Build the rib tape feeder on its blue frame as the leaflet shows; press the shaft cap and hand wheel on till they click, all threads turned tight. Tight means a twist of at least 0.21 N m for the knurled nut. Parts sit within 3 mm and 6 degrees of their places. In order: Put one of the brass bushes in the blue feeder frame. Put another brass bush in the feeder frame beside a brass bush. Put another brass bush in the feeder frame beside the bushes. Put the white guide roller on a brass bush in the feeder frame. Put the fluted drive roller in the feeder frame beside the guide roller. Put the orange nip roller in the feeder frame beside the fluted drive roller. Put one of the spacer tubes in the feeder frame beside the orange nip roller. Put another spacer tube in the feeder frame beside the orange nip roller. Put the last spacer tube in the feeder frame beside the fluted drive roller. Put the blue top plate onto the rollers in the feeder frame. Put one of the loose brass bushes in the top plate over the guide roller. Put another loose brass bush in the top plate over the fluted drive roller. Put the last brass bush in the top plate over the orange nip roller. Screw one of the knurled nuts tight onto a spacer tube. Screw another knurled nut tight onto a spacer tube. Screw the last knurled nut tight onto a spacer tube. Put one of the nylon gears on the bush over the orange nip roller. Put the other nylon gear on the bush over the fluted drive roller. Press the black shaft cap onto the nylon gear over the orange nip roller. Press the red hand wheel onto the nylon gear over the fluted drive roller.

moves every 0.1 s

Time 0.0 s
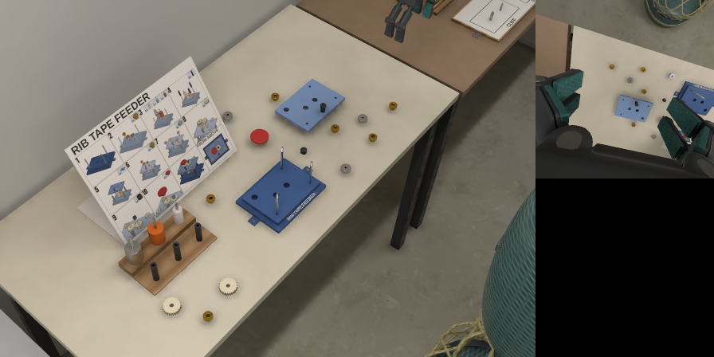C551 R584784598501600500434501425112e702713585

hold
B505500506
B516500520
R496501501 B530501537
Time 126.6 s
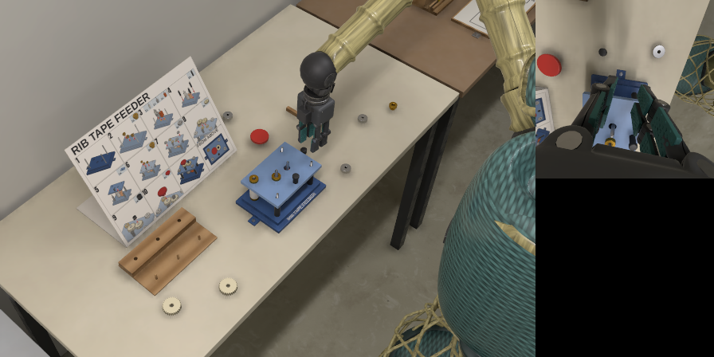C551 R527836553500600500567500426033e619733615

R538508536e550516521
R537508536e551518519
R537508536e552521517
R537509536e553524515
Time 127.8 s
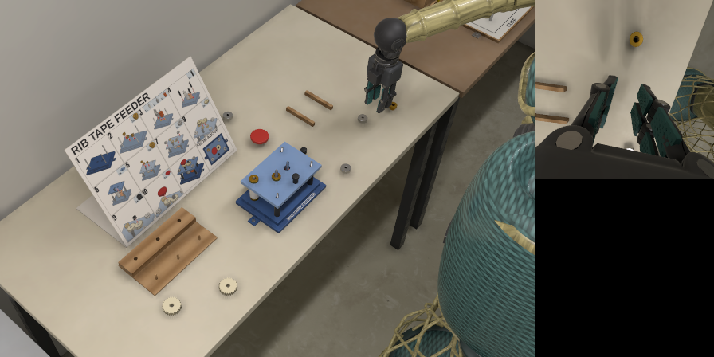C551 R575849600500600500567500426033e691779630

R533513532
R528514527
R520516520
R511514511
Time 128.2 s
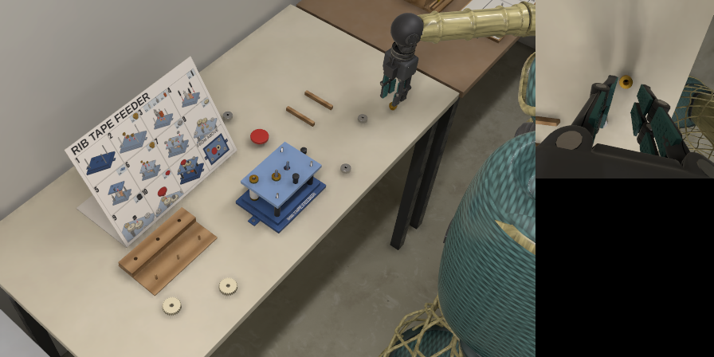C551 R587855611500600500567500426033e706805625

R504511504
R500506500
hold
hold
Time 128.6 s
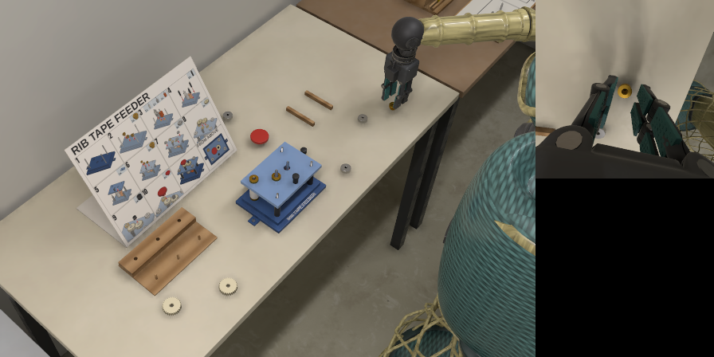C551 R588858612501600501567500426033e707807624

hold
R500505500500500500507
R500510499
R500512498
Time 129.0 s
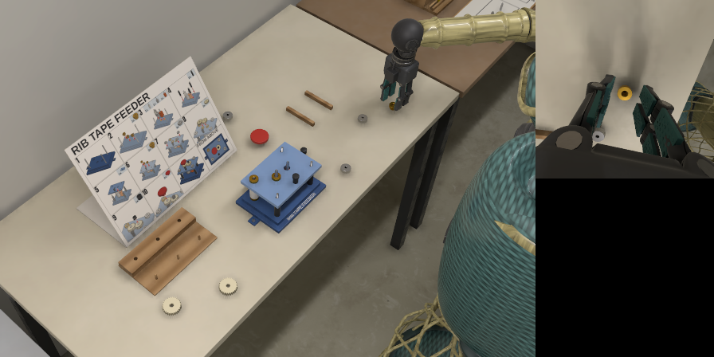C551 R588861612501600501567500426040e707807624

R500511499
R499507500
R499504500
hold
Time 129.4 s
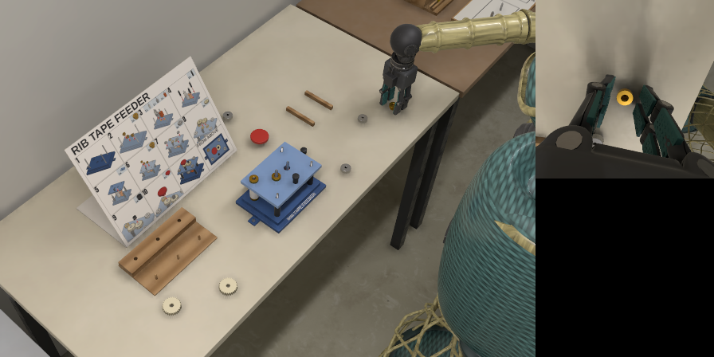C551 R588864612501600501567500426040e707807624

R500500499
hold
hold
R500500499500500500470
hold
